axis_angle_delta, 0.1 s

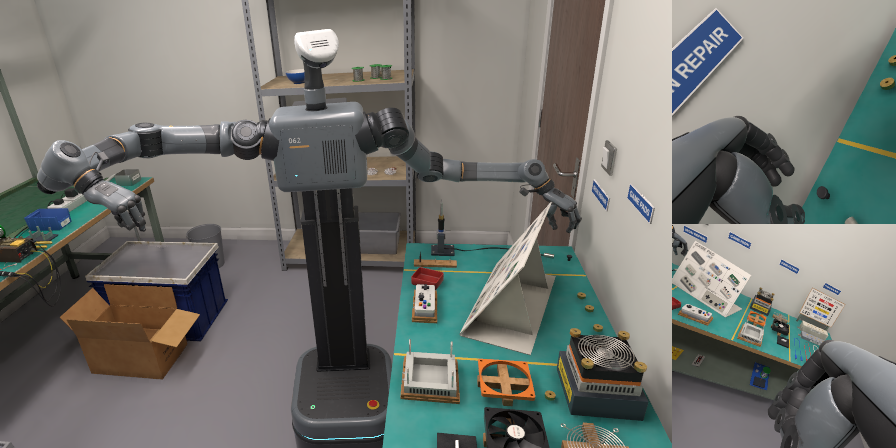R 500 -418 435, -12 15 -98, 43 90 8, 0, tips 24 44 80, 24 48 124, 6 44 75, -13 40 67. L 28 802 121, 1 12 -99, -61 -79 -10, 30, tips 16 -24 123, 26 -70 125, 6 -70 125, -13 -40 67. Base. Camera 1527 119 910, -90 -5 -44, -2 100 -8

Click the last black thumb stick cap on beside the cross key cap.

right position: 0.0 0.0 0.0; thumb: -0.1 -0.1 0.0; index: 0.0 -0.1 0.0; middle: 0.0 0.0 0.1; ring: 0.0 0.0 0.0
left position: 1.0 1.6 -3.6; rotation: -0.23 -0.07 0.97 8.8; gripper: 3.0; thumb: 0.0 0.0 0.0; index: 0.0 0.0 0.0; middle: 0.0 0.0 0.0; ring: 0.0 0.0 0.0
base: 0.0 0.0 0.0
